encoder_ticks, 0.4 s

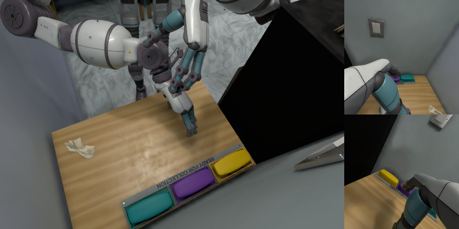R joints 49 26 -69 104 10 -61 51, 634 97 117, 19 8 -98, 88 42 21, 119, tips 21 -14 152, 34 130 154, 9 130 155. L joints 47 34 -40 130 31 -91 98, 602 28 386, 17 -60 -78, -90 -42 13, 119, tips 22 14 152, 34 -130 154, 10 -130 155. Torso joints 562. Base. Camera 908 -6 743, -42 10 -90, 11 99 6
2605,2342,1260,3237,2167,1355,2626,119,21,-14,152,34,130,154,9,130,155,2586,2440,1594,3529,2398,1013,3167,119,22,14,152,34,-130,154,10,-130,155,562,0,0,2048

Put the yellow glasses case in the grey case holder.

2604,2343,1260,3237,2168,1355,2626,119,21,-14,152,34,130,154,9,131,155,2586,2439,1593,3530,2396,1011,3168,119,22,14,152,34,-130,154,9,-130,155,562,0,0,2048
